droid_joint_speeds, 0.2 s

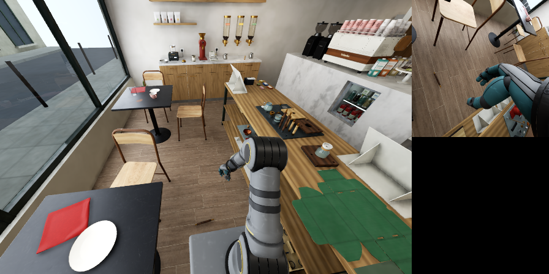R joints 12 35 1 115 50 15 -87, 462 -40 845, -19 -16 -97, 86 45 -24, 41, tips 13 12 104, 20 66 105, 5 67 105. Torso joints 590. Base. Head -9 41. Camera 23 146 1570, 74 -11 -66, -15 -99 0

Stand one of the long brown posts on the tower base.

[0.13, 0.95, 0.49, -0.45, -0.60, -0.90, 0.72, 0.48, 0.000, 0.000, 0.000, 0.000, 0.000, 0.000, 0.000, 0.000, 0.000, 0.002, 0.000, 0.000, 0.00, 0.00, 0.00]
